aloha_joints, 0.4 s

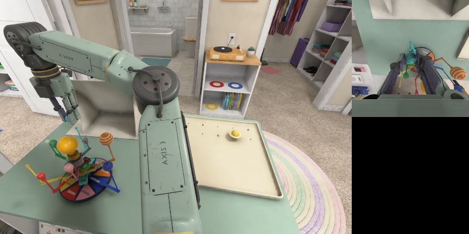R joints 4 114 -86 70 -68 102 78, 711 326 194, 0 0 -100, -16 -99 0, 26. Torso joints 537. Base. Camera 242 -6 530, 79 -6 -61, -7 -100 0
[0.070, 1.991, -1.498, 1.220, -1.193, 1.780, 1.362, 0.21, 0.537, 0.000, 0.000, 0.000]

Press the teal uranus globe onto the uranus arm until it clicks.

[0.079, 1.973, -1.509, 1.238, -1.204, 1.759, 1.363, 0.13, 0.537, 0.000, 0.000, 0.000]
